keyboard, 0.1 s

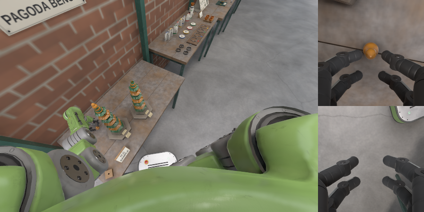R 477 631 144, 0 100 0, -98 0 21, 36, tips 18 -26 147, 18 26 147, -18 26 146, -18 -26 146. L -549 869 284, 1 100 0, -35 0 -94, 27, tips 18 23 146, 18 -21 145, -18 -21 145, -18 20 146. Base. Camera 908, 0 87 49, 100 0 0

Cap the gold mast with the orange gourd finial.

R> x1 L> f3 x14 thumb 0 -5 0 index 0 5 0 middle 0 5 0 ring 0 -4 0
